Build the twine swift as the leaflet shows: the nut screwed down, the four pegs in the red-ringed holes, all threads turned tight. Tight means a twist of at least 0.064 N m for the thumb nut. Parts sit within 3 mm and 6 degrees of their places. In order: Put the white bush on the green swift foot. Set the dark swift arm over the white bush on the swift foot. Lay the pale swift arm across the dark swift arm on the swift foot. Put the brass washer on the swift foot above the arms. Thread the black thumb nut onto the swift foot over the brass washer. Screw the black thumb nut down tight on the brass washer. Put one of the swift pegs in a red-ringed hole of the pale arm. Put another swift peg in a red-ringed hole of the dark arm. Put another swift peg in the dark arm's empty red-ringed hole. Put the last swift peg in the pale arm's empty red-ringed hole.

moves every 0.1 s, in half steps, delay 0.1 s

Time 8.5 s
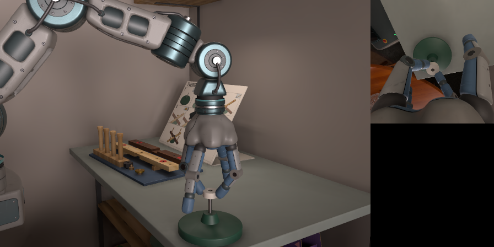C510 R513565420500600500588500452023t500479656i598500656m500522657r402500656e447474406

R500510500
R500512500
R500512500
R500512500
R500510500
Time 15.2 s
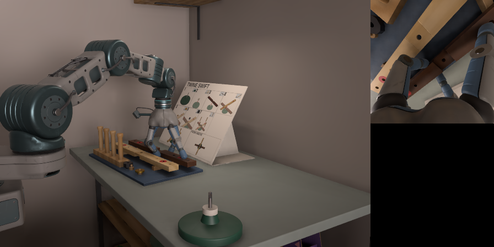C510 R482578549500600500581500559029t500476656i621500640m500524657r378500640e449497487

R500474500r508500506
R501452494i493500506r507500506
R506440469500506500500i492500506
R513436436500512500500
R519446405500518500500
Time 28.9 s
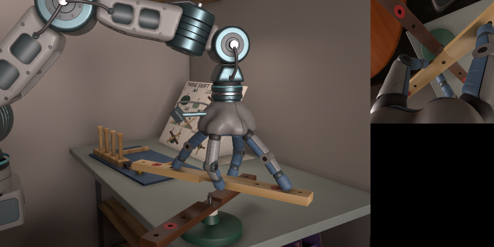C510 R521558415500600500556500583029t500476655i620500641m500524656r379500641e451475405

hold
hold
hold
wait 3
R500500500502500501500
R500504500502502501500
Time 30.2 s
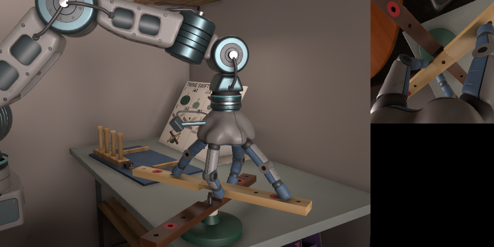C510 R521563416501600502557498582029t500476655i620500641m500524656r379500641e452476404

R498508499
R498510499
R500510500
R500510500
R500510500
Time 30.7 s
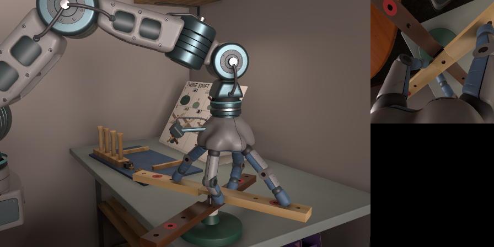C510 R521565415501600502557498582029t500476655i619500641m500524656r379500641e452477404

R500508500
R500508500
R499510502
R499510502
R500508500
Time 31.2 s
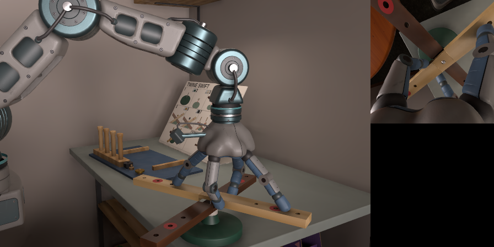C510 R521568416501600502557498582029t500476655i619500641m500524656r379500641e453478404

R500498500
hold
hold
hold
hold
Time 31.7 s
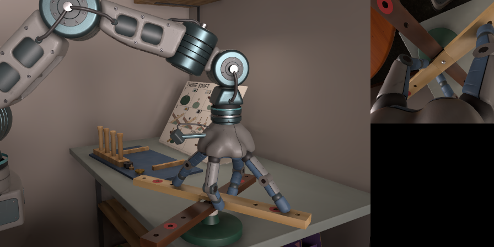C510 R521568416501600502557498582029t500476655i619500641m500524656r379500641e453478404

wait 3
R500500500
R499500502
R497500501
hold
R498498499
R499498497
R501500498
R503500499
hold
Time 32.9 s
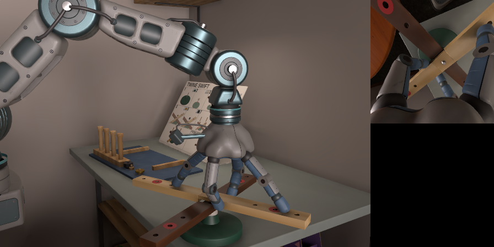C510 R520568415501600502557498582029t500476655i619500641m500524656r379500641e453478404

R501498503501500498500
R501500503
R500502500
R500506500
R498508499
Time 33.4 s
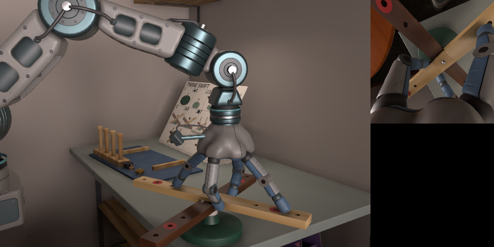C510 R521568415502600502557497582029t500476655i619500641m500524656r379500641e453478404

R498510499
R500512500
R499508502
R500504500
Rt500529483m500454462
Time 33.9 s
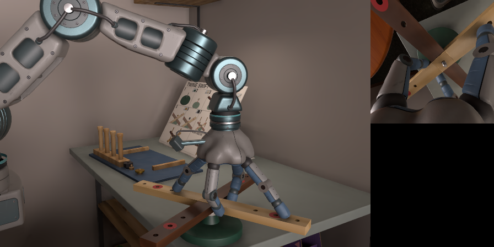C510 R521571415502600502557497582029t500476655i619500641m500524656r379500641e453478404

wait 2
Rt500517492i496500503m500471483r504500503
R500498500t500502499i499500500m500497499r501500500
Rt500498500i499500500m500502500r500500501
R499498502t500497500i500500501m500503500
Ri499500501
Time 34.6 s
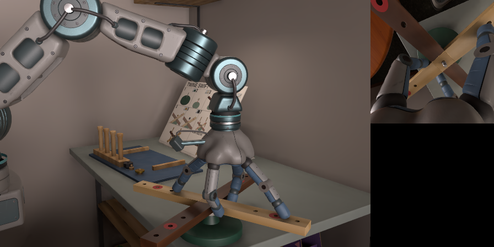C510 R521571415501600502557497582034t500474656i619500641m500527657r379500641e453478404

Ri500500501
R500496500i500500499r499500499
R500478500i500500499r501500500
R496456503t500496502i505500496m500502501r497500497
R485442519501488494500t500502500i504500498m500494498r499500499
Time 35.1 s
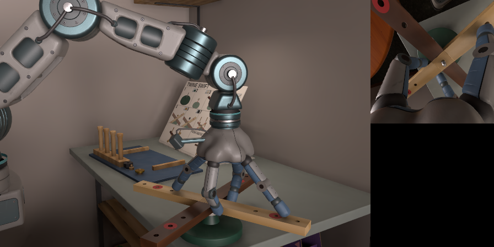C510 R520569416501600502557497582036t500472656i619500641m500528656r379500641e453478404

R474442538503472486500t500498501i504500498m500501501r497500497
R461456561507456476500t500507498i498500502m500489496r501500501
R451470578505446471500t500498501i500500499m500504502r498500499
R446478584502442467500t500498501
R445482586501442466500
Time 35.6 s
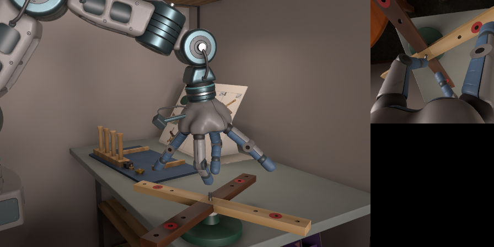C510 R512556430519598509524487596032t500473656i623500639m500524656r377500639e432466405

R445486586497442469500i501500500m500503501
R446488589493442471500i501500500
R445492593492440482500
R444494595489436491500e483498518
R444500595488434493500e494502519
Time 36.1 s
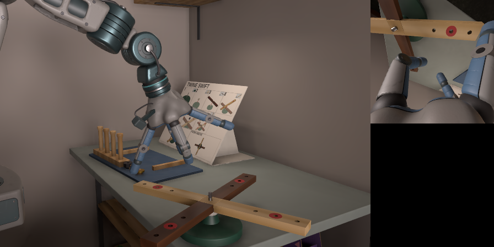C510 R499553452535592519472491595039t500471657i624500638m500529658r376500638e420462406

R444502595488434493500e500504525
R444506595486436492500
R447510594485438494500
R450514593478440502500
R449516591470442508500
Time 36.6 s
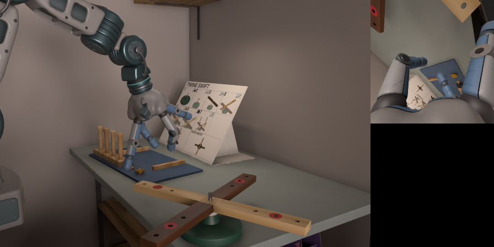C510 R484554478527593526422505562039t500471657i624500638m500529658r376500638e421462414

R452518590466442511500
R452522590468442512500
R454526586471442516500
R458532579475446516500
R470544557484462512500e527536575
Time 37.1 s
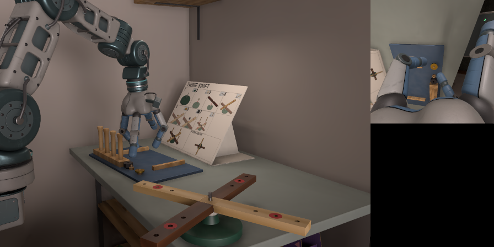C510 R470559501507599507401506510039t500471657i624500638m500529658r376500638e432468438

R482552531492482507500e517534547
R491546511
R498534503
R500516500
R501504498
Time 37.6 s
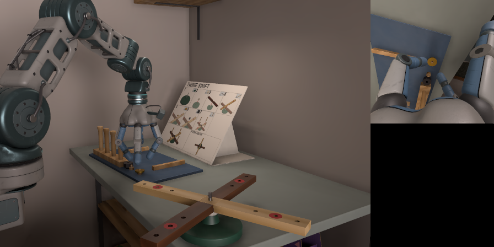C510 R465571510500600499400500491039t500471657i624500638m500529658r376500638e436475451

hold
hold
hold
R497522501
R496542503502498501500
R499546502
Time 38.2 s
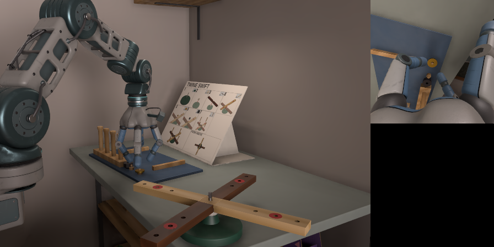C510 R465573509500600500400500492039t500471657i624500638m500529658r376500638e437475452

R502536501t500505500m500494500
R500522500t500502500m500498499
R500510500t500504499i498500501m500493498r502500501
Rt500504500i499500500m500495500r501500500
Ri500500499m500497501r500500499
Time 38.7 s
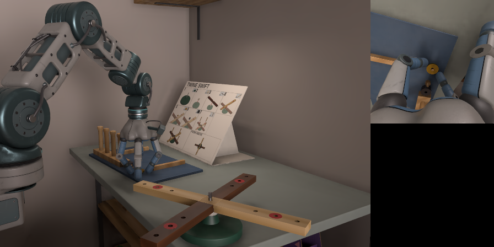C510 R465581510500600500400500491032t500474657i624500638m500525657r376500638e438478454

Rt500503501i501500499m500497501
Rt500499500m500498500
Rt500502499m500495498r499500500
Rt500506497i498500502m500491495r501500502
Rt500508496i495500505m500489494r505500505
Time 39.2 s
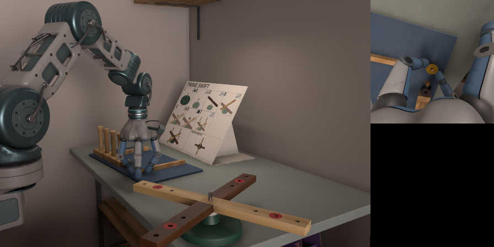C510 R465581510500600500400500491025t500477657i624500638m500521657r376500638e438478454

Ri493500506m500490495r507500506
Rt500507497i493500505r507500506
Ri493500505r507500505
Ri493500505r507500505
R500496500i493500505r507500505
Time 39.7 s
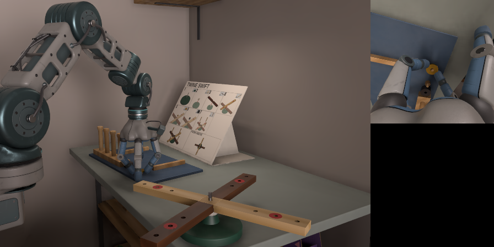C510 R465581510500600500400500491023t500478656i615500645m500520656r385500646e438478454

R500478500i493500505r507500505
R502454497501502498500i493500504r507500505
R510434478506510494500i493500504r506500503
R521426454512520491500i492500504r502500501
R537428427522532485500
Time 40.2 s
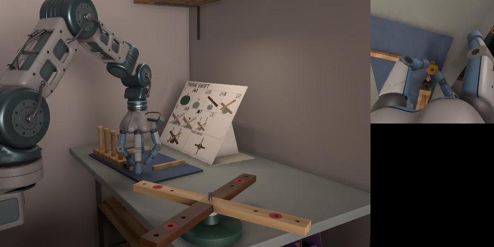C510 R467570507503600504400503496023t500478656i604500652m500520656r395500653e434471445

R548438406529542482500i495500503r503500502
R553444394533546482500
R553450394534544485500
R555456393525546491500i498500501r500500499
R557462394517550498500
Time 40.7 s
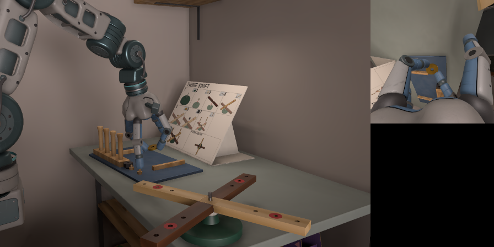C510 R480555481524594525408513537023t500478656i598500656m500520656r398500654e421462414

R560468394511552501500r500500499
R559476391506554506500r504500502e482502462
R560484389504554509500
R562492390501552514500
R565500392497550526500
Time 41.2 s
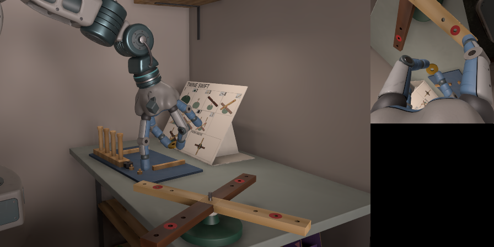C510 R494548455531593521433506574023t500478656i597500656m500520656r400500655e418461405

R564506394492550539500
R564514394487552543500
R559524403485550540500
R541542431487536527500
R524554461490518513500e552534506
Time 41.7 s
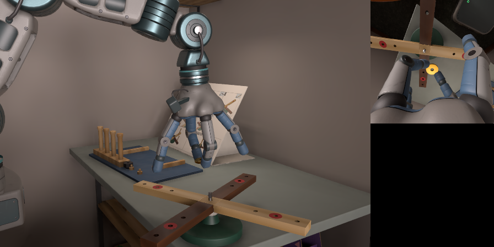C510 R511551426506600504474498596023t500478656i597500656m500520656r402500656e439468406

R509548484495506504500e525526500
R502534497
R499518502
hold
hold
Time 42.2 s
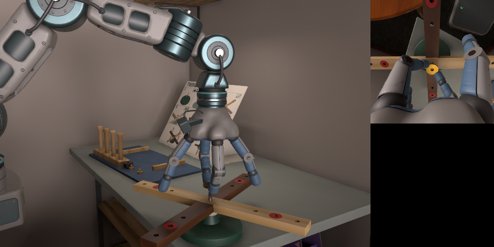C510 R513561420499600500482500598023t500478656i597500656m500520656r402500656e447474406

hold
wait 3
R502502501
R502506501
R502508501
R502510501
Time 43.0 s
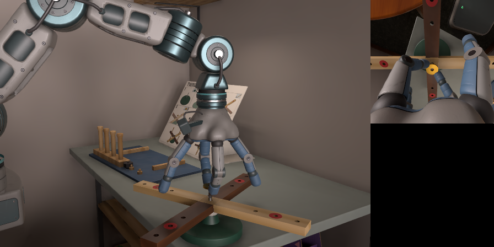C510 R514562421499600500482500598023t500478656i597500656m500520656r402500656e447474406

R502510501
R500510500
R499510502
R499510502
R500510500
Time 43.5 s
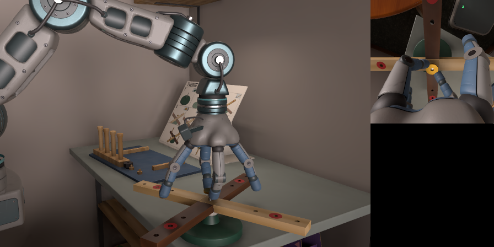C510 R514564421499600500482500598023t500478656i597500656m500520656r402500656e448474407

R500510500
R500506500
hold
hold
Rt500503499m500495498
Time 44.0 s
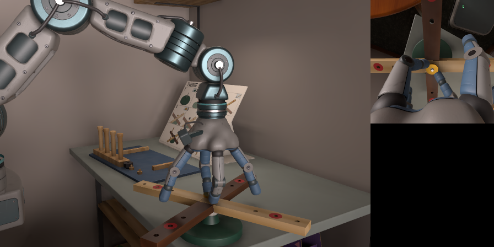C510 R514566421499600500482500598023t500478656i597500656m500520656r402500656e448475407

R502498501t500499500m500499500
R500496500t500498500m500502500
R500496500t500496500m500504500
R500494500t500496500m500505500
R500494500t500497500i505500498m500505500r495500498
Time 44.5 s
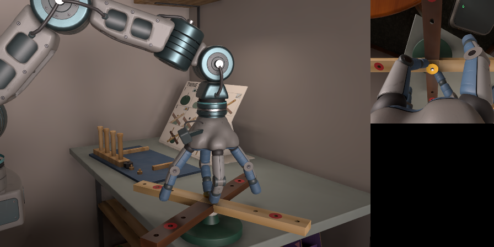C510 R514566421499600500482500598029t500475657i597500656m500523657r402500656e448475407

R500496500t500498500i515500492m500504500r485500492
Ri520500488m500503500r485500491
Rt500498501i518500488m500502501r488500492
Ri513500490m500502501r492500494
R500496500i507500494r494500495
